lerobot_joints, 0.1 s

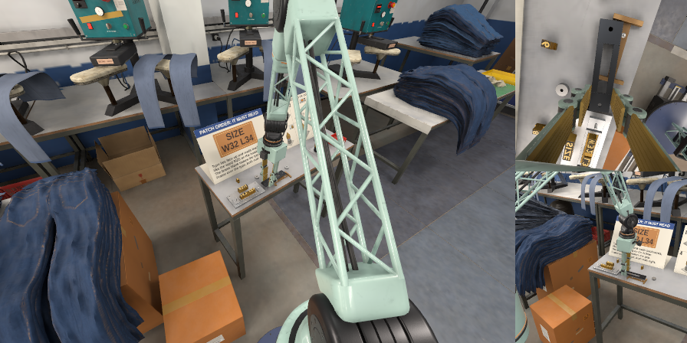R joints 21 52 107 8 22 -134, 732 -252 858, 0 6 -100, -96 -26 -2, 39. Torso joints 225. Camera 54 171 1660, 65 -34 -68, -47 -88 0
{"j1.pos": 21.2, "j2.pos": 51.9, "j3.pos": 106.9, "j4.pos": 8.2, "j5.pos": 22.4, "j6.pos": -134.0, "grip.pos": 22, "t1.pos": 224.9}

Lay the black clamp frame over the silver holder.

{"j1.pos": 20.7, "j2.pos": 50.1, "j3.pos": 107.2, "j4.pos": 5.8, "j5.pos": 23.5, "j6.pos": -131.4, "grip.pos": 13, "t1.pos": 225.1}
